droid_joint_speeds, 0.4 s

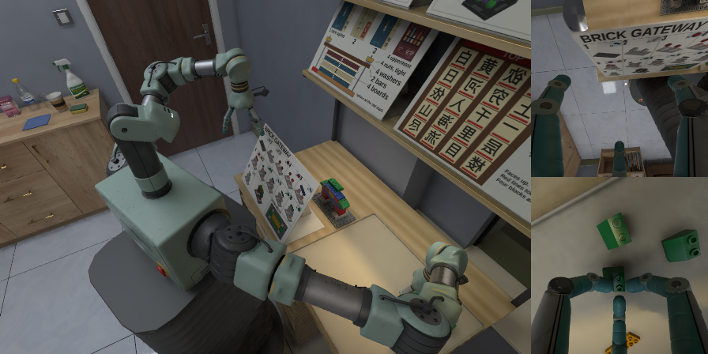R joints 69 76 -91 79 -114 79 -32, 412 -576 23, 0 0 -100, -97 -23 0, 20, tips 0 -18 132, 15 9 132, -16 9 132. L joints 112 37 -93 99 -112 120 -68, 483 180 336, 0 0 -100, 0 -100 0, 142, tips 0 82 147, 71 -41 147, -71 -41 147. Torso joints 370. Base. Camera -127 -508 944, 51 51 -70, 65 -76 -8

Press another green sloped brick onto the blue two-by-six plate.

[0.00, 0.00, 0.00, 0.00, 0.00, 0.00, 0.00, 0.93, 0.000, 0.014, -0.002, -0.011, -0.007, -0.001, 0.010, -0.005, -0.002, 0.00, 0.00, 0.00, 0.00, 0.00, 0.00, 0.00, 0.00, 0.000, 0.000, 0.000, 0.000, 0.000, 0.000, 0.000, 0.000, 0.000, 0.000, 0.000, 0.000, 0.000]
